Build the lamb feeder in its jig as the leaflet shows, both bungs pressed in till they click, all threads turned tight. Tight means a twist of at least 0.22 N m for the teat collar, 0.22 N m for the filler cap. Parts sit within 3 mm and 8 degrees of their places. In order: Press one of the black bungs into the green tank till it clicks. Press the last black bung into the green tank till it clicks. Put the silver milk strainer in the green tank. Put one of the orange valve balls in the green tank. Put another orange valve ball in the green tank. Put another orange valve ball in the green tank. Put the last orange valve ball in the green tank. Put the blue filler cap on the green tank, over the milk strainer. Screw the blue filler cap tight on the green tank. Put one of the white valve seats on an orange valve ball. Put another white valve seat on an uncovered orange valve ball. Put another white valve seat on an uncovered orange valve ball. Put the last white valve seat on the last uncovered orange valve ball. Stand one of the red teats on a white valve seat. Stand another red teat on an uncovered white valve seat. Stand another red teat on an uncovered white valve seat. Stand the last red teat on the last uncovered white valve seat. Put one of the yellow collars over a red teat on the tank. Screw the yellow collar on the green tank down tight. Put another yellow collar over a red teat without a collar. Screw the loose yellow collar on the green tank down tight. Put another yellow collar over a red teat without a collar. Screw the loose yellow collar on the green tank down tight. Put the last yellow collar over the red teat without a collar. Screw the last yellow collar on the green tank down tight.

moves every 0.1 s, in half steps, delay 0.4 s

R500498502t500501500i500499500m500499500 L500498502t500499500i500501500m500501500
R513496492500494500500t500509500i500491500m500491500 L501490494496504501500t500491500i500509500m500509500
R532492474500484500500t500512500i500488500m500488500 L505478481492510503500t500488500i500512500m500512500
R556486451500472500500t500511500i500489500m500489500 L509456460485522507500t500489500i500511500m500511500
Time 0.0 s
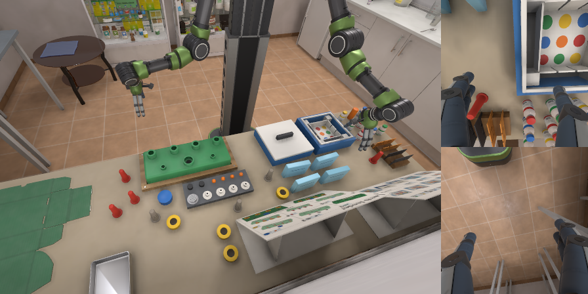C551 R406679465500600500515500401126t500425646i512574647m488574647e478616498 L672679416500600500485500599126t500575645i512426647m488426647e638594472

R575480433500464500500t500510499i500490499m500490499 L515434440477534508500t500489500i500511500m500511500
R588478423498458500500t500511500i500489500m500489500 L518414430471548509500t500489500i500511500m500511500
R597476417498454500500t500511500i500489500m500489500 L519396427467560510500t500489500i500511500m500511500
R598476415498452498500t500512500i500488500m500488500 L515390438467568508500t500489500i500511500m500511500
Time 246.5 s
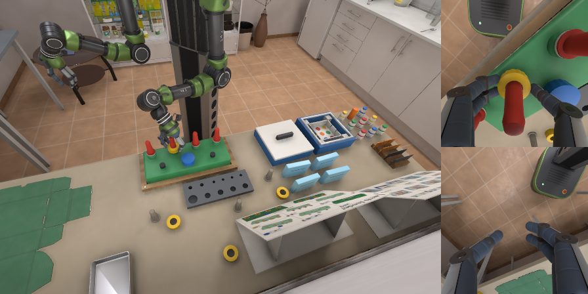C551 R324650465500600500599500485037t500472646i512527647m488526647e402631512 L457679395500600499588500452047t500533646i512468647m488469646e504630462

L500498502500630500500
L500498502500632500500
L500498502498632500500
L500498502498632502500
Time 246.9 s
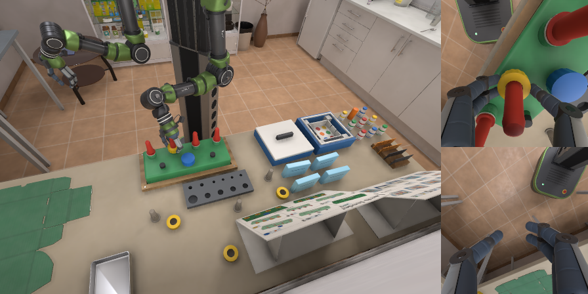C551 R324650465500600500599500485037t500472646i512527647m488526647e402631512 L456679395500600500560500420044t500531645i512469646m488471646e509629467

L500498500496614503500
L502498500496576503500
L502496498
hold
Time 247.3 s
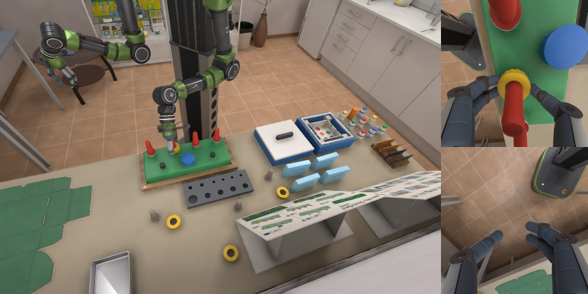C551 R324650465500600500599500485037t500472646i512527647m488526647e402631512 L456679395501600501490502401044t500531645i512470646m488471646e515626476

hold
hold
hold
hold
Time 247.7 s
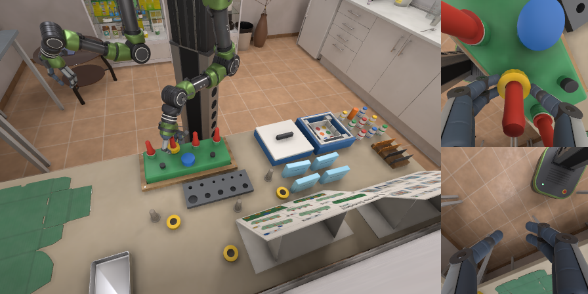C551 R324650465500600500599500485037t500472646i512527647m488526647e402631512 L456679395500600500458500409044t500531645i512469646m488471646e514626480

L500498502498502500500t500485497i500513498m500511498
L500498502500504500500t500494499i500505499m500505499
Lt500501500i500499500m500499500
L502498502500496502500t500502500i500498500m500498500
L503498504500464500500t500503500i500497500m500497500
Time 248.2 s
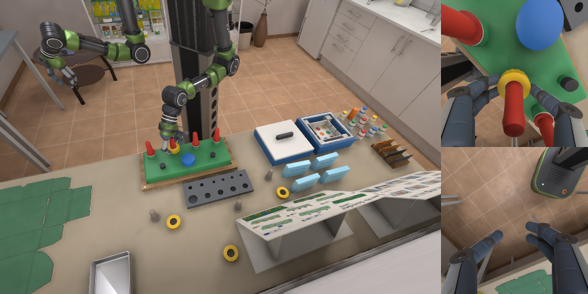C551 R324650465500600500599500485037t500472646i512527647m488526647e402631512 L456679394500600500458500409044t500531645i512469646m488470646e514626480

L503498504500424500500
L502500502500392500500
L502500500498374500500
L502500500498366498500
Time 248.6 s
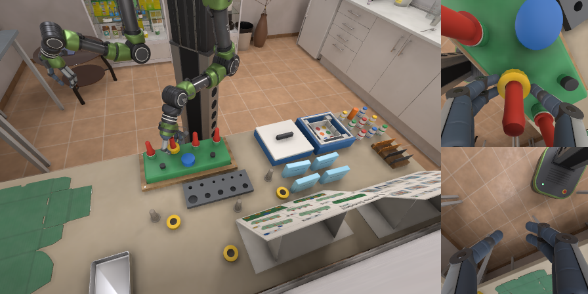C551 R324650465500600500599500485037t500472646i512527647m488526647e402631512 L456679394500600500461500408049t500534645i512467647m488468646e514626480

L502498500498362498500
L500498500498362498500t500499499
L500496502500366498500t500501500i500502500m500502500
L500498502500400498500t500501500i500505500m500504500
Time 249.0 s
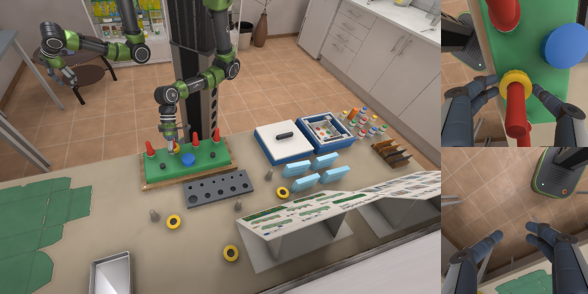C551 R324650465500600500599500485037t500472646i512527647m488526647e402631512 L457679395500600501525501403052t500536645i512466647m488467646e513628473

Lm500504500
L502498502502480500500t500499500i500501500m500501500
L502498502502500500500t500491499i500505499m500505499
L502500502502534500500t500482496i500512497m500512497
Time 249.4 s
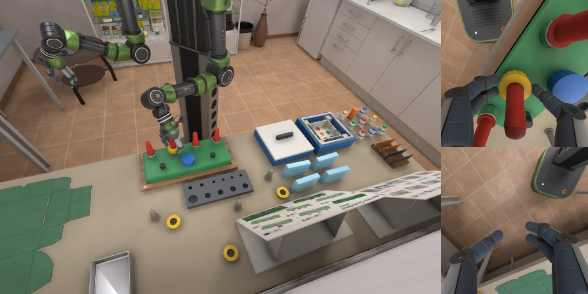C551 R324650465500600500599500485037t500472646i512527647m488526647e402631512 L457679395500600499583500445051t500536645i512467647m488468646e505630464

L500500500500576500500t500475493i500518495m500519495
L500500502500610500500
L498498502500626502500i500517496m500519496
L500498502498632500500t500479494i500516496m500518496
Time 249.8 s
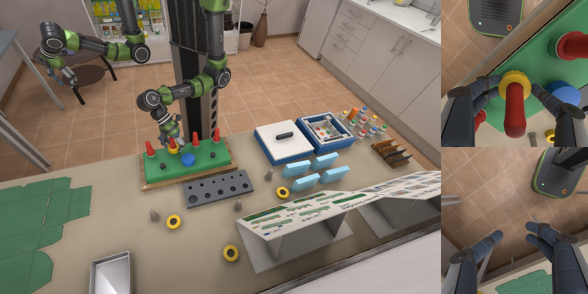C551 R324650465500600500599500485037t500472646i512527647m488526647e402631512 L457679395500600500586500449045t500533645i512471646m488471646e504630463

L498498502498632502500m500517496
L498498502498632502500t500481495i500514497m500516496
L498498500498628502500t500483496i500512497m500514497
L500498500496600503500t500492499i500506499m500506499
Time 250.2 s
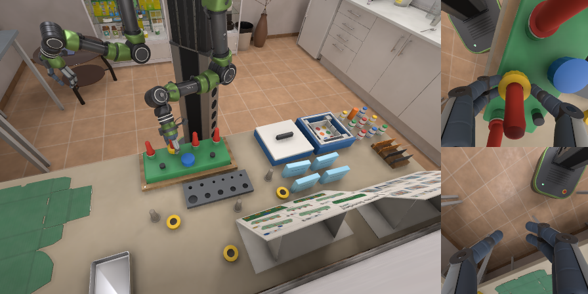C551 R325650465500600500599500485037t500472646i512527647m488526647e402631512 L457679395500600501537501407043t500532644i512472646m488471646e512628470

L500498500496562503500t500501500i500500499m500499500
L500498500496528503500t500502500i500499500m500499500
Lt500503500i500498500m500498500
L500500500500476500500t500503500i500498500m500498500
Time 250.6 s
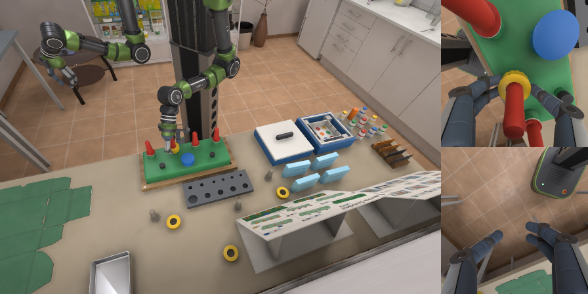C551 R325650465500600500599500485037t500472646i512527647m488526647e402631512 L456679395501600501468501405044t500532645i512471646m488471646e515626479

L502500502500436500500t500502500
L502500502500398500500t500499500
L502498500498376500500t500499500i500498500m500498500
L502498498498368500500m500498500
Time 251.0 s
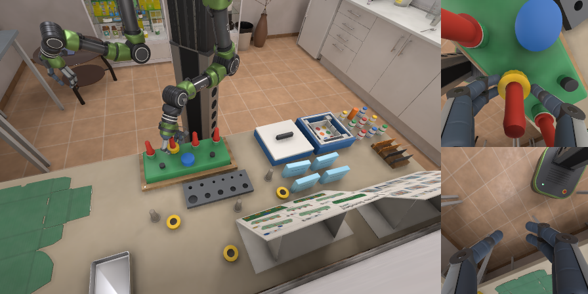C551 R324650465500600500599500485037t500472646i512527647m488526647e402631512 L456679395500600500458500409050t500535645i512468646m488468647e514625480

L502498498498364498500m500498500
L502498500500362498500t500501500
L500498500500362498500i500499500
L500498502500388498500t500496501i500505500m500505500
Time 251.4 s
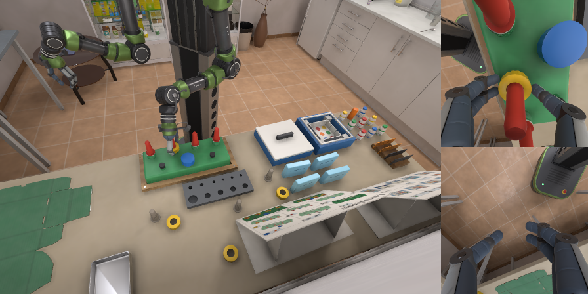C551 R324650465500600500599500485037t500472646i512527647m488526647e402631512 L457679395499600501519501402051t500535645i512467646m488467647e514627473

L502498502500432498500
Lm500505500
Lt500497500
L502500502502520500500t500488497i500510498m500510498
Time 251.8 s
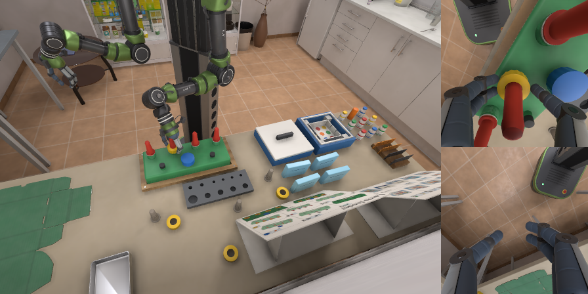C551 R324650465500600500599500485037t500472646i512527647m488526647e402631512 L456679395499600499581500442051t500535645i512467646m488466647e506630464

L502500502502562500500t500479493i500517496m500517496
L500500502502600500500
L500498502500624500500t500481494i500517496m500517496
L500498502498632500500t500483495i500516496m500516496
